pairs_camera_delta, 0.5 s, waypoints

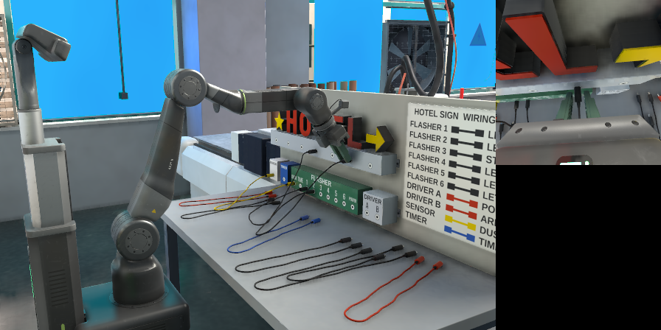R 302 -25 1484, 53 74 42, 45 19 -88, 21. Base. Camera 1383, -2 -98 -21

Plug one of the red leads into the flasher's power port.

position x=-66 y=-25 z=+5 rotation rx=+0.0 ry=+0.0 rz=+0.1 | base forward=+0 left=+0 turn_left=+0.0
